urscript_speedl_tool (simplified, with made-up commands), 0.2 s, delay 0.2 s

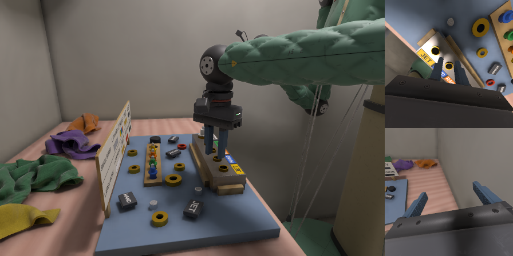R 115 23 1061, -91 37 18, 5 -34 94, 110. L 60 225 502, 0 100 0, -76 0 65, 27. Camera 322, 0 31 95, 100 -1 0

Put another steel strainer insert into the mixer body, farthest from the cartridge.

right: speedl(in_tool([0.000, -0.001, 0.000, 0.00, 0.00, 0.00]), a=5)
right: rq_move(0)
left: speedl(in_tool([0.134, -0.043, 0.097, 0.00, -0.02, 0.51]), a=5)
left: rq_move(185)
